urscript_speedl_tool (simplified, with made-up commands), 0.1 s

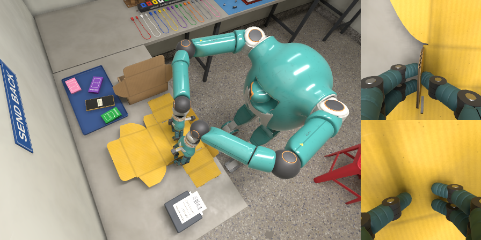R 18 936 436, -10 99 -9, 31 -5 -95, 24, tips 0 -20 145, 12 21 147, -12 21 147. L 29 893 289, -32 93 -18, -49 0 87, 0, tips 0 7 145, 12 -8 146, -12 -8 146. Base. Camera 956, 4 88 48, 100 -5 0

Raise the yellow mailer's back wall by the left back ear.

right: speedl(in_tool([0.000, 0.000, 0.000, 0.00, 0.00, 0.00]), a=5)
right: rq_move(180)
right: set_thumb([0.000, 0.000, 0.000])
right: set_index([0.000, 0.000, 0.000])
right: set_middle([0.000, 0.000, 0.000])
left: speedl(in_tool([-0.063, -0.001, -0.020, 0.02, 0.47, 0.00]), a=5)
left: rq_move(254)
left: set_thumb([0.000, 0.000, 0.000])
left: set_index([0.000, 0.009, 0.001])
left: set_middle([0.000, 0.000, 0.000])
set_base([0.000, 0.000, 0.00])
